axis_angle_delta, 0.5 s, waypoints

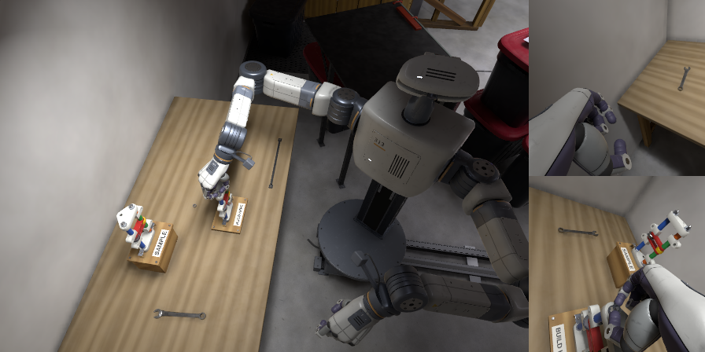R 548 -363 195, 3 5 -100, 99 -13 2, 3, tips 18 33 107, 18 56 109, 7 45 74, -10 41 67, -22 40 60. L 632 138 279, 2 -36 -93, -100 4 -4, 14, tips 17 -26 107, 17 -68 108, 6 -43 74, -10 -40 66, -22 -39 60. Base. Camera 840 169 1157, -39 -40 -83, -68 73 -4

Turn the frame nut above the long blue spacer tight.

right position: 0.1 0.1 0.0; gripper: 0.8; thumb: -0.8 -0.3 -0.1; index: 0.8 0.2 -0.1; middle: 0.0 0.0 0.0; ring: 0.0 0.0 -0.1; little: 0.0 0.0 0.0
left position: 0.1 0.0 -0.1; thumb: 0.0 0.0 0.0; index: 0.0 0.0 0.0; middle: 0.0 0.0 0.0; ring: 0.0 0.0 0.0; little: 0.0 0.0 0.0
